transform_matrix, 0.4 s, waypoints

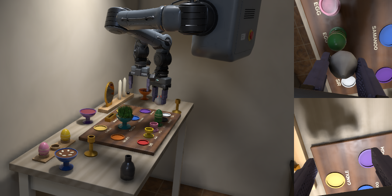R 517 -174 131, 0 0 -100, -97 -26 0, 94. L 296 -22 141, 0 0 -100, 99 -13 0, 46. Base. Camera -478 1341 634, 50 -81 -30, -84 -54 7
right matrix: 0.258 -0.966 -0.005 0.517 -0.966 -0.258 0.001 -0.174 -0.002 0.004 -1.000 0.131; gripper: 0.094
left matrix: 0.134 0.991 -0.001 0.296 0.991 -0.134 0.002 -0.022 0.002 -0.001 -1.000 0.141; gripper: 0.046
base: 0.000 0.000 0.000

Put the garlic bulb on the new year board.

right matrix: 0.255 -0.967 0.000 0.563 -0.967 -0.255 0.001 -0.282 -0.001 0.000 -1.000 0.107
left matrix: 0.134 0.991 0.001 0.317 0.991 -0.134 0.000 -0.130 0.001 0.001 -1.000 0.095; gripper: 0.041
